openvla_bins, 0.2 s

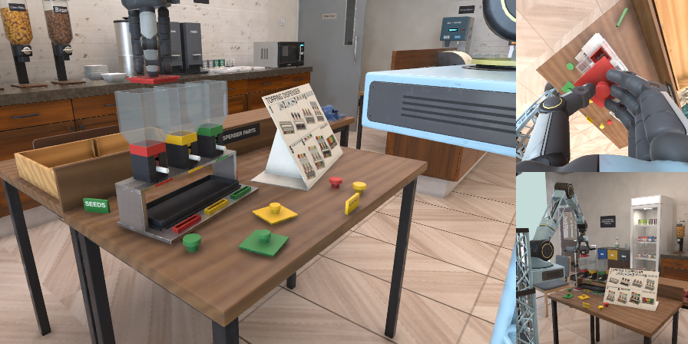R -226 -231 795, -1 93 36, -23 -35 91, 22, tips 0 -22 176, 30 16 177, 0 23 179, -30 16 177. Base. Camera 409, -1 -94 -33

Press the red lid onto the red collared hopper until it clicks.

116 134 127 126 129 131 12 128 128 128 128 128 128 128 128 128 128 128 128 128 128 128
